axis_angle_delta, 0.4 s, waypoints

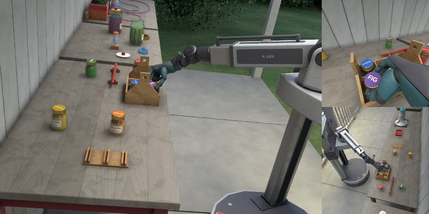R 531 -457 885, 55 35 -76, 50 -86 -3, 41, tips 16 16 122, 23 73 123, 5 71 122, -8 28 64, -17 31 57. Base. Camera 1191 860 1523, -43 -78 -45, -90 42 12

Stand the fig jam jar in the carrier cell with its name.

position: 0.0 0.0 -0.1; rotation: -0.11 0.99 0.12 0.1; gripper: 4.3; thumb: 0.0 -0.1 0.0; index: 0.0 0.1 0.0; middle: 0.0 0.1 0.0; ring: 0.0 0.0 -0.1; little: 0.1 0.0 0.1
